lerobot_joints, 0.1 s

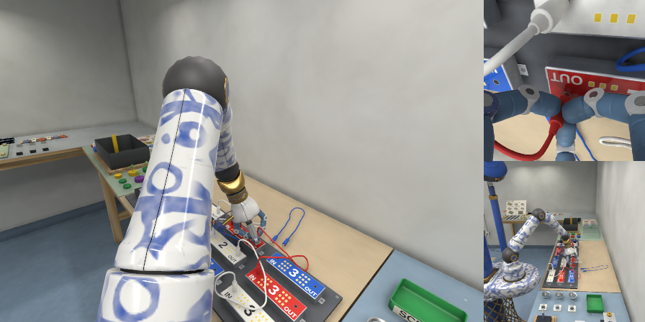R joints -46 41 -2 99 -30 46 8, 467 263 46, 24 -29 -93, 54 84 -12, 6, tips 0 -12 131, 6 3 126, -12 8 131. Torso joints 573. Base. Camera 46 -135 538, 62 69 -37, 75 -66 1
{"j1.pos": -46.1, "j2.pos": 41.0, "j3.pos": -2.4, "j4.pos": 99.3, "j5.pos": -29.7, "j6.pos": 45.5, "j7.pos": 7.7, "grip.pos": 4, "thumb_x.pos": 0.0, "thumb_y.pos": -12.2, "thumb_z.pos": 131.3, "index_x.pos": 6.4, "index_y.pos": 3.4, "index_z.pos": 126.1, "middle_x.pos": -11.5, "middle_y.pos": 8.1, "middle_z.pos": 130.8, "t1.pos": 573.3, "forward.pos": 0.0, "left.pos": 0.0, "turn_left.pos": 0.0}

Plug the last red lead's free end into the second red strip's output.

{"j1.pos": -45.9, "j2.pos": 41.4, "j3.pos": -2.3, "j4.pos": 99.4, "j5.pos": -29.6, "j6.pos": 44.9, "j7.pos": 7.6, "grip.pos": 0, "thumb_x.pos": 0.0, "thumb_y.pos": 0.0, "thumb_z.pos": 122.6, "index_x.pos": 0.9, "index_y.pos": -0.3, "index_z.pos": 122.6, "middle_x.pos": 3.4, "middle_y.pos": -3.0, "middle_z.pos": 118.5, "t1.pos": 573.1, "forward.pos": 0.0, "left.pos": 0.0, "turn_left.pos": 0.0}
